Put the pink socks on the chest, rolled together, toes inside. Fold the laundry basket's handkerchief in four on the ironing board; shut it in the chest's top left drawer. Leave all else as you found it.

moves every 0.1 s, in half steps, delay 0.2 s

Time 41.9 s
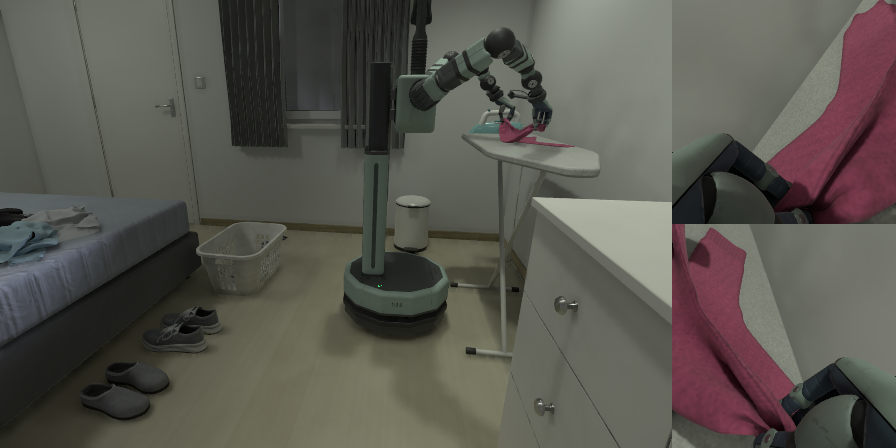C518 R703527639500600501590500544001t512528606i517543606m502540606r489538602e631457585 L701526707500600500404500528000t512474605i516461604m504462606r489461603e645456771

R521470534500506500500 L548472535500508500500
R528492526 L561492524500508500500e518520500
R533512519502504499500 L567512514500510500500
R536528513502504499500 L563528507500510500500
R533536507499506498500 L555536505500508500500
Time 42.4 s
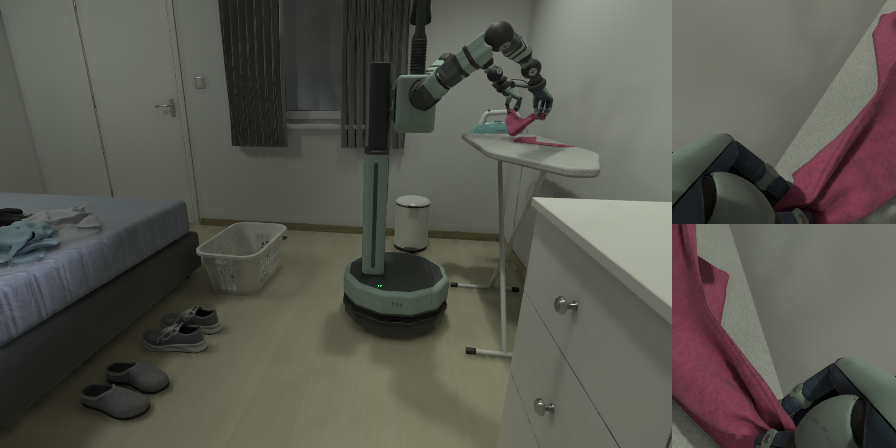C518 R708519649500600500592500539001t512528606i517543606m501540607r489538602e636454595 L715519717500600500407500535000t512474605i516461604m504462606r489461603e646459774

R530544502499506498500e534534518 L546544501502508499500
R529550498 L538550498501506497500
R525554496500504500500 L532554497499506498500
R522552495 L528552497
R519546497 L521548498500504500500
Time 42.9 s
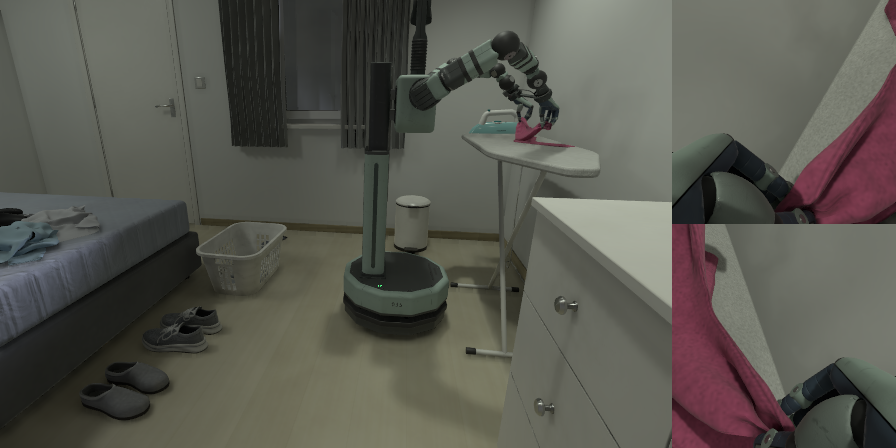C518 R718531650500600500594499535001t511528606i517543606m501540607r489538602e644462599 L729531717500600500409500542000t512474605i516461604m504462606r489461603e654466769

R514538497 L516542496
R507530496 L508530498
R501520497 L504520498
R499508498
L497500499499502498500
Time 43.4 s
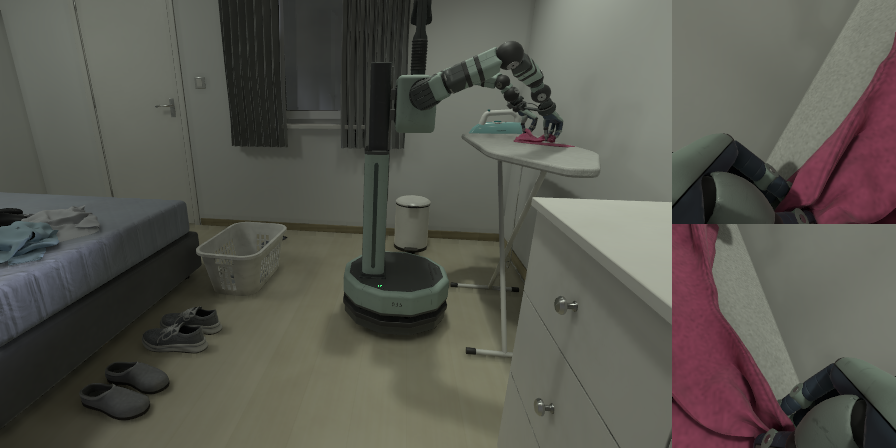C518 R722542649500600500594500534001t511528606i517543606m501540607r489538602e648467601 L734542717499600500411499545000t512474605i516461604m504462606r489461603e658471767

R497498499 L497498499
L497500499500500500500
Rm502493496
Rt502513496i500497499m501500499r499506501 L497498499t501490496i501501499m499498499r499494501
Rt501497499i501512501m500514500r498519502 Lt500503499i502483503m499482502r499485501
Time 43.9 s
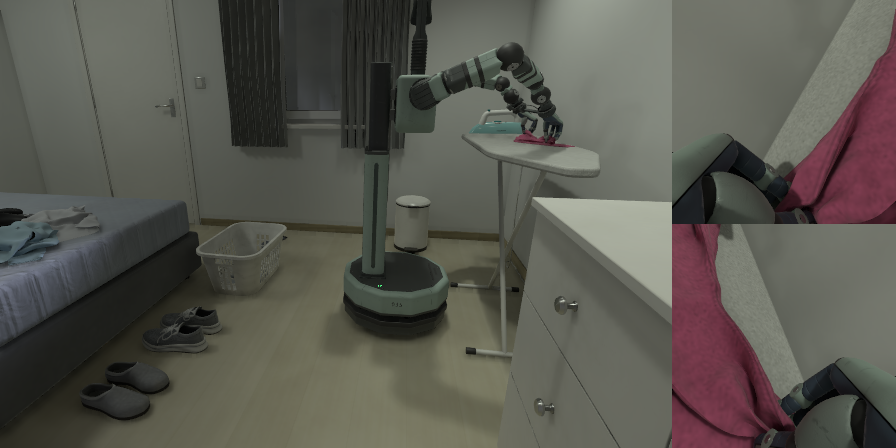C518 R723542649500600500594500534001t511528606i517543606m501541607r489538602e648467601 L734543717500600500411500545000t512474605i516461604m504462606r489461603e658471767

Rt501485499i501520501m501526501r500527500 Lt500513500i502476502m499477500r500473500
Rt501481499i500523499m500523499r501525500 Lt500517500i501472500m500475500r501475500
Rm502516498r501513499 Lt500513500i500482498r501485499
Ri500508499r501506499 Lr501493499
Rt500498500 Lt500502500
